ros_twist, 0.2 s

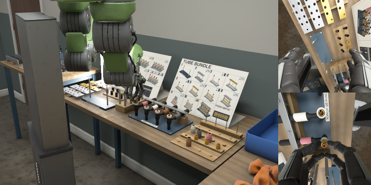R 386 266 954, 0 0 -100, -98 -22 0, 13, tips 18 -15 146, 18 14 146, -18 7 144, -18 -8 144. L 302 589 1068, 0 0 -100, 100 -9 0, 126, tips 18 74 147, 18 -74 147, -18 -74 147, -18 74 147. Base. Camera -263 -995 1529, 44 82 -35, 88 -48 0

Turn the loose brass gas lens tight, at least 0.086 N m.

right_twist: {linear: {x: 0.040, y: -0.003, z: -0.001}, angular: {x: 0.01, y: 0.01, z: -2.20}}
right_gripper: {position: 0.000}
right_thumb: {thumb_x: -0.002, thumb_y: 0.005, thumb_z: 0.003}
right_index: {index_x: 0.000, index_y: 0.000, index_z: 0.000}
right_middle: {middle_x: 0.000, middle_y: 0.000, middle_z: 0.000}
right_ring: {ring_x: 0.000, ring_y: 0.010, ring_z: 0.001}
left_twist: {linear: {x: 0.000, y: 0.000, z: 0.000}, angular: {x: 0.00, y: 0.00, z: 0.00}}
left_gripper: {position: 0.126}
left_thumb: {thumb_x: 0.000, thumb_y: 0.000, thumb_z: 0.000}
left_index: {index_x: 0.000, index_y: 0.000, index_z: 0.000}
left_middle: {middle_x: 0.000, middle_y: 0.000, middle_z: 0.000}
left_ring: {ring_x: 0.000, ring_y: 0.000, ring_z: 0.000}
cmd_vel: {linear: {x: 0.000, y: 0.000}, angular: {z: 0.00}}
